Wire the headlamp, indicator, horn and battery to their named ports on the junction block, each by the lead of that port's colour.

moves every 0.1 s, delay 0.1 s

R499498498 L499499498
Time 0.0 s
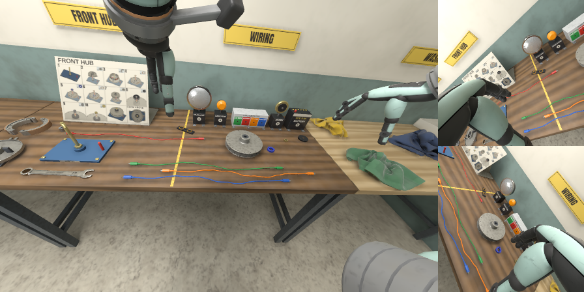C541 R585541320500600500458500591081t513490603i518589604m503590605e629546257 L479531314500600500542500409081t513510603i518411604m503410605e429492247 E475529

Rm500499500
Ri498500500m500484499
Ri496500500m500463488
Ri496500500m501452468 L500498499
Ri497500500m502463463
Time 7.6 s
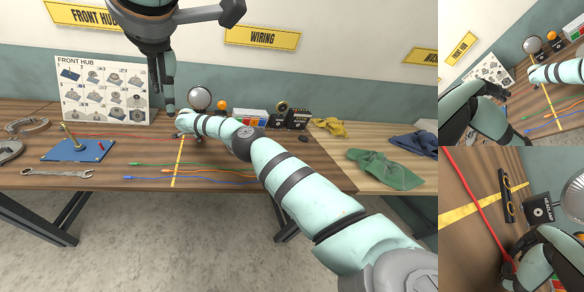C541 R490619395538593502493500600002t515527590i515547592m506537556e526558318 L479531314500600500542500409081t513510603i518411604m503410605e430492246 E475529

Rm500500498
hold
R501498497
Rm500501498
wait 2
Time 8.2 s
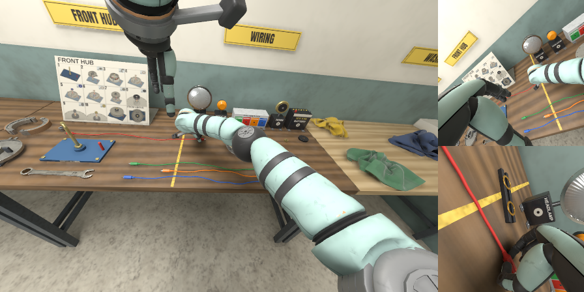C541 R490619395538593502493500600003t515527590i515547592m506538553e526558318 L479531314500600500542500409081t513510603i518411604m503410605e430492246 E475529

R501490494t501510496i502491495
R500482490500501500500t502514493i503487492
R499478483500504500500t501514493e507480503
R498478475500506500500i502486491
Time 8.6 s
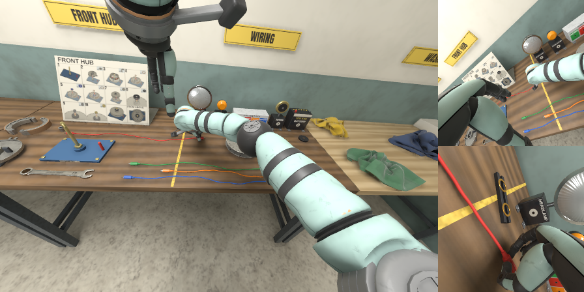C541 R489613391538593502496500600002t515528590i516547592m506538553e530551320 L480531314500600500542500409081t513510603i518411604m503410605e430492246 E475529

R496483468500507500500
R494491463500509500500t502514493
R493500463499509500500
R493506466499509499500
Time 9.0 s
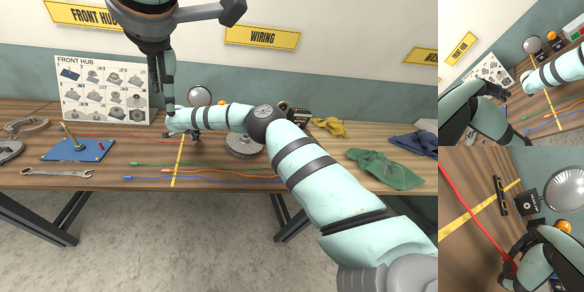C541 R487610374537593497509500600002t515528590i516546592m506538553e533544321 L479530314500600500542500409081t513510603i518411604m503410605e430492246 E475529

R495513473499507499500
R496517482500505500500
R498515490
R500510496t501511495i502489494
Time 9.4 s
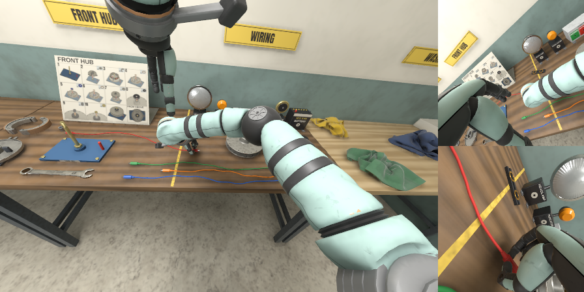C541 R485617368537593494516500599002t515528590i516546592m506538553e530546320 L480530314500600500542500409081t513510603i518411604m503410605e430492246 E475529

Rt501504498i501496498
Rt500499500i500501500
Rt500499500
Rt500498500i499502500
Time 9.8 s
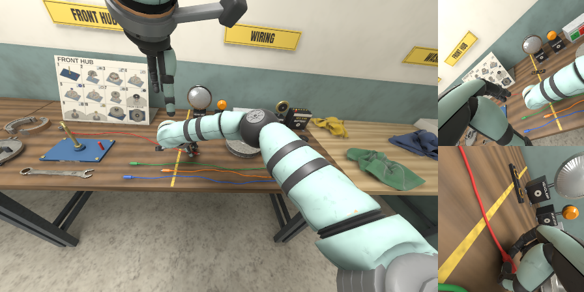C541 R485618368537593494515500599004t514526590i516548592m506538553e530547320 L480530314500600500542500409081t513510603i518411604m503410605e430492246 E475529

Rt500498500i499502500
Rt500494500i499507499m500500501
Rt500493501i499509499m500499505
Rt500496500m500498506
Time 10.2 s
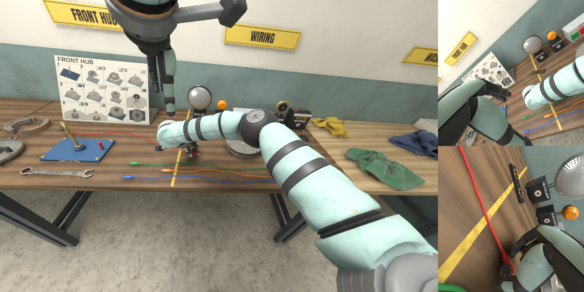C541 R485618368537593494515500599014t514520591i514555591m506537555e530547320 L480530314500600500542500409081t513510603i518411604m503410605e430492246 E475529

Rt500499500m500499506
Rt500501500m500500505
hold
Rt500501500
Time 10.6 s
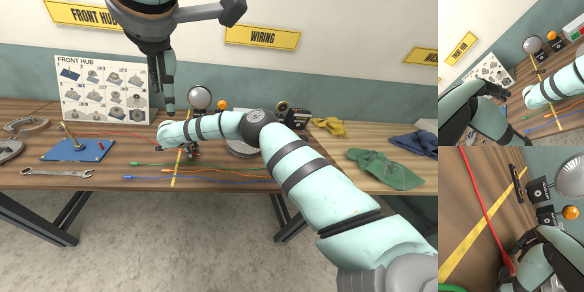C541 R485618368537593494515500599014t514520591i514558591m506537561e530547320 L480530314500600500542500409081t513510603i518411604m503410605e430492246 E475529

Rm500500501
R500497499
R500492498
R501485498
R503474498500499500500
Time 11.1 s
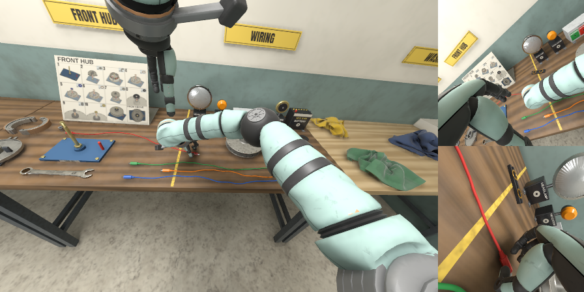C541 R485615368537593494515500599014t514521591i514558591m506537562e530545320 L480530314500600500542500409081t513510603i518411604m503410605e430492246 E475529

R505465497500498500500e508477500
R511459494500496500500
R518457491500494500500
R527462487499491499500
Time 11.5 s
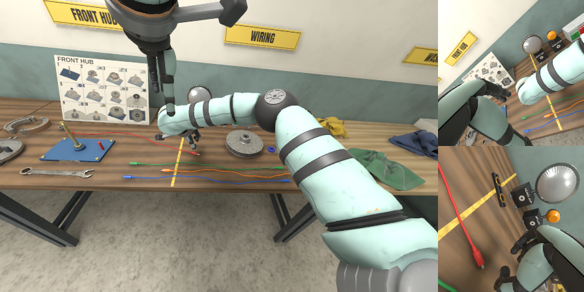C541 R492597365537593498507500600014t514521591i514558591m506537562e540532320 L480530314500600500542500409081t513510603i518411604m503410605e430492246 E475529

R534470483499489499500
R540477481500488500500
R543483480500487500500
R543486480499487499500
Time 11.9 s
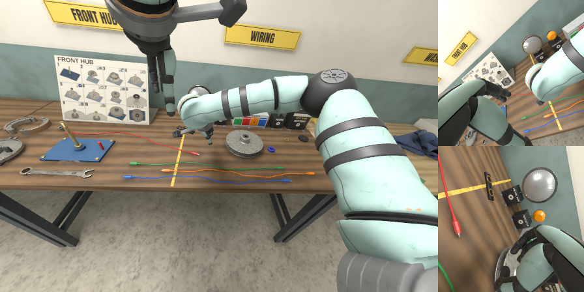C541 R507588358537593505490499599014t514521591i514558591m506537562e563523319 L479530314500600500542500409081t513510603i518411604m503410605e430492246 E475529

R541489481499488499500
R533492484499490500500
R524494488500493499500
R512497493500497499500
